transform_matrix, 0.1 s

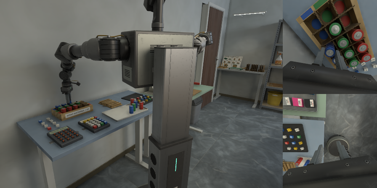R 403 -399 219, 0 1 -100, -78 -63 0, 42. L 626 441 91, 0 0 -100, -92 39 0, 32. Base. Camera -767 511 545, 85 -43 -30, -45 -89 1
right matrix: 0.631 -0.776 0.000 0.403 -0.776 -0.631 0.005 -0.399 -0.004 -0.004 -1.000 0.219; gripper: 0.042
left matrix: -0.389 -0.921 -0.004 0.626 -0.921 0.389 -0.001 0.441 0.003 0.003 -1.000 0.091; gripper: 0.032
base: 0.000 0.000 0.000

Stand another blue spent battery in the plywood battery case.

right matrix: 0.631 -0.776 0.001 0.403 -0.776 -0.631 0.006 -0.400 -0.004 -0.004 -1.000 0.219
left matrix: -0.389 -0.921 0.000 0.626 -0.921 0.389 -0.001 0.441 0.001 0.000 -1.000 0.080; gripper: 0.020
base: 0.000 0.000 -0.001
